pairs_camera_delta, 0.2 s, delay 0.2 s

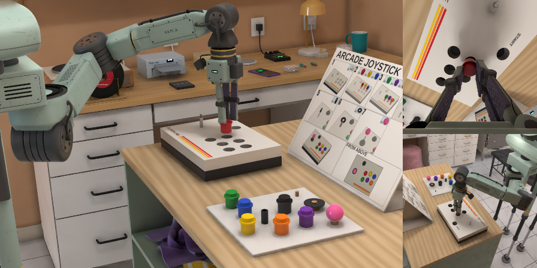R 63 -50 1713, 5 95 30, 56 -28 78, 23. Base. Camera 602, -5 -95 -31

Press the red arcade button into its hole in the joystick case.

position x=+0 y=+3 z=+2 rotation rx=+0.3 ry=+0.3 rz=+0.3 grip=-23
